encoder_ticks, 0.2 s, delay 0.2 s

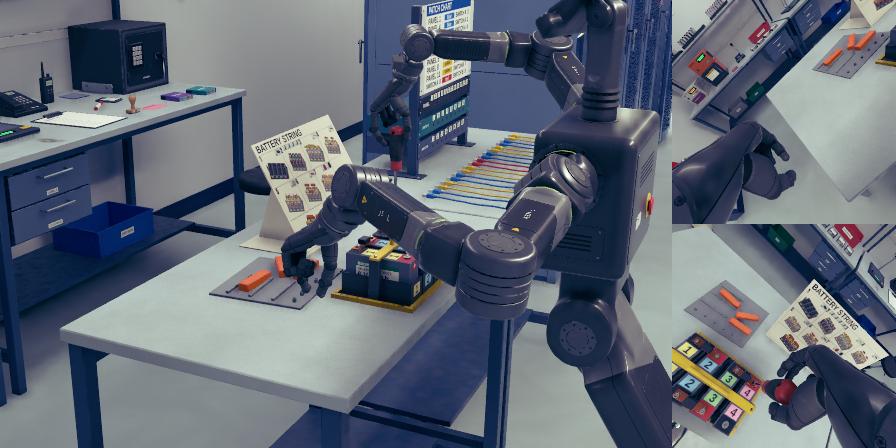R joints 125 50 -114 89 101 -78 32, 496 -291 308, -31 -2 -95, 95 5 -31, 38, tips 15 20 124, 24 73 126, 6 73 125, -10 41 63, -21 39 59. L joints 134 96 -127 128 76 -65 26, 366 371 201, 0 0 -100, -99 17 0, 6, tips 16 -32 124, 16 -62 126, 6 -43 74, -10 -40 66, -22 -39 59. Torso joints 374. Base. Camera -306 1658 792, 42 -85 -31, -90 -44 0
3467,2621,753,3057,3199,1158,2411,38,15,20,124,24,73,126,6,73,125,-10,41,63,-21,39,59,3575,3144,606,3505,2907,1313,2346,6,16,-32,124,16,-62,126,6,-43,74,-10,-40,66,-22,-39,59,374,0,0,2048

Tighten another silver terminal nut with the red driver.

3395,2619,837,2971,3349,1132,1776,38,15,20,124,24,73,126,6,73,125,-10,41,66,-21,39,59,3576,3144,607,3505,2909,1311,2345,6,15,-32,124,16,-62,126,6,-43,74,-10,-40,66,-21,-39,59,373,0,0,2048
